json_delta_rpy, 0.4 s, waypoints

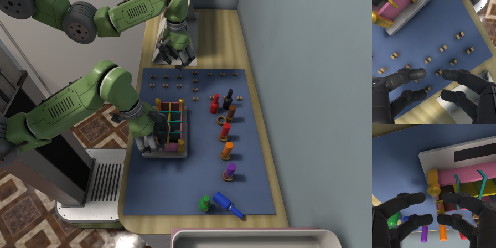R 420 -126 974, 38 -7 -92, 18 98 0, 23, tips 19 -19 131, 18 20 131, -18 12 130, -18 -10 130. L 464 189 998, 0 0 -100, -77 64 0, 21, tips 18 18 130, 18 -19 131, -18 -19 131, -18 19 131. Base. Camera 480 -461 1570, 2 55 -83, 100 -1 2

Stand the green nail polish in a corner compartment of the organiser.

{"right": {"position": {"x": -0.2, "y": 0.1, "z": 24.3}, "rotation": {"roll": -0.1, "pitch": 0.0, "yaw": 0.0}, "thumb": {"thumb_x": -0.5, "thumb_y": 0.2, "thumb_z": 0.0}, "index": {"index_x": 0.0, "index_y": -0.7, "index_z": -1.1}, "middle": {"middle_x": 0.0, "middle_y": 6.7, "middle_z": 1.0}, "ring": {"ring_x": 0.0, "ring_y": -8.4, "ring_z": 0.7}}, "left": {"position": {"x": 0.1, "y": 0.0, "z": -0.2}, "rotation": {"roll": 0.0, "pitch": -0.1, "yaw": 0.0}, "thumb": {"thumb_x": 0.0, "thumb_y": 0.1, "thumb_z": 0.0}, "index": {"index_x": 0.0, "index_y": -0.5, "index_z": -0.4}, "middle": {"middle_x": 0.0, "middle_y": 0.1, "middle_z": 0.1}, "ring": {"ring_x": 0.0, "ring_y": 0.3, "ring_z": 0.2}}, "base": {"forward": -0.1, "left": -0.1, "turn_left": 0.0}}
